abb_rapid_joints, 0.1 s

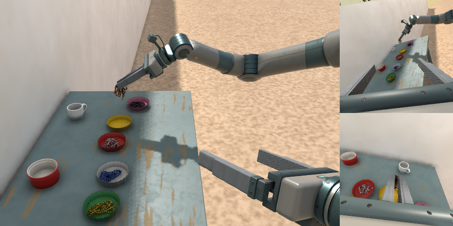R joints 50 40 -32 92 -146 63 26, 857 -366 993, 85 5 -53, 5 -100 0, 10. L joints 45 77 -36 128 111 -31 138, 558 231 1136, 52 -81 -27, -84 -43 -32, 128. Torso joints 679. Camera 671 634 1472, 1 -86 -52, -100 0 -1
T_ROB_R: MoveAbsJ [50.3,40.0,-32.3,91.5,-146.2,62.9,25.6], vmax, fine, tool0;
T_ROB_R: g_MoveTo 10.1;
T_ROB_L: MoveAbsJ [45.1,77.2,-36.1,127.7,110.7,-31.0,137.8], vmax, fine, tool0;
T_ROB_L: g_MoveTo 128.0;
Set_torso [679.1];

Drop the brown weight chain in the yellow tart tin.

T_ROB_R: MoveAbsJ [47.7,37.0,-33.4,86.8,-149.5,56.4,24.8], vmax, fine, tool0;
T_ROB_R: g_MoveTo 0.0;
T_ROB_L: MoveAbsJ [45.1,77.2,-36.0,127.8,110.7,-31.0,137.8], vmax, fine, tool0;
